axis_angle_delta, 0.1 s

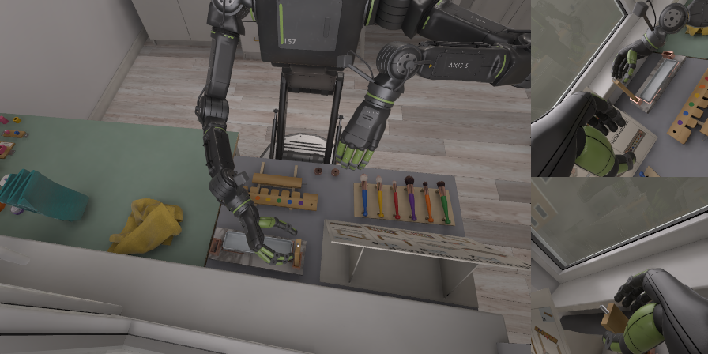R 628 37 186, 1 93 -38, 100 -1 0, 44, tips 15 17 124, 21 76 125, 4 76 125, -13 76 122, -27 78 109. L 411 145 291, 0 0 -100, -92 40 0, 38, tips 15 -20 125, 21 -73 125, 4 -73 126, -12 -74 122, -27 -76 109. Base. Camera 819 71 871, -46 -17 -87, -20 98 -8

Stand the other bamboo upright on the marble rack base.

right position: -2.2 -1.4 0.8; rotation: -0.99 0.13 0.00 3.1; gripper: 4.4; thumb: 0.0 0.0 0.0; index: 0.0 0.0 0.0; middle: 0.0 0.1 0.0; ring: 0.0 0.0 0.0; little: 0.0 0.1 0.0
left position: 0.0 0.0 0.0; gripper: 3.8; thumb: 0.0 0.0 0.0; index: 0.0 0.0 0.0; middle: 0.0 0.0 0.0; ring: 0.0 0.0 0.0; little: 0.0 0.0 0.0
base: 0.0 0.0 0.0
